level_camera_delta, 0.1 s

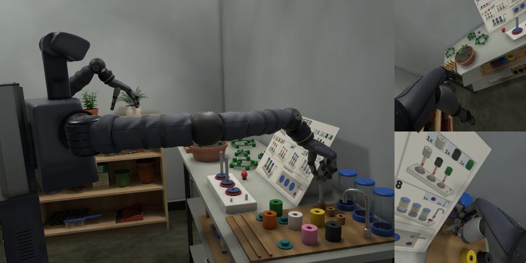R 384 383 1059, 0 100 0, 100 0 -9, 4, tips 15 34 124, 24 54 125, 6 53 125, -10 40 65, -22 39 59. L -354 189 1619, 0 100 0, -93 0 -38, 96, tips 15 12 123, 21 -106 124, 4 -106 125, -13 -107 122, -28 -104 102. Base. Camera 502, -1 20 98, 100 5 0

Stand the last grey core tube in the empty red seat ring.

R500482500500500500496t500507498i500498499m500497498r500500497l501500497 L500500500 B500500500
